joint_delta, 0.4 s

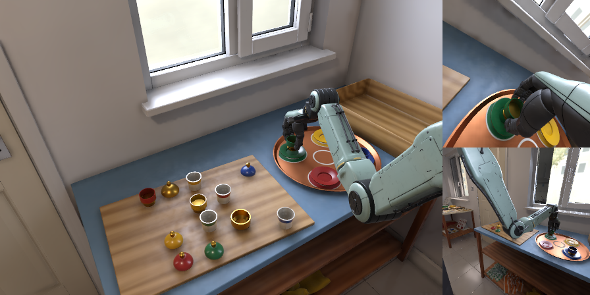R joints 24 21 90 4 -74 -6, 674 -224 823, 0 0 -100, 95 -30 0, 45, tips 21 23 149, 31 87 151, 8 88 150, -13 51 67. Torso joints 616. Base. Camera -27 502 1543, 69 -41 -60, -54 -84 -4

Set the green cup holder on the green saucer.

R500495480501525498485t501508499i500495499m500497499r500499501 B500500500
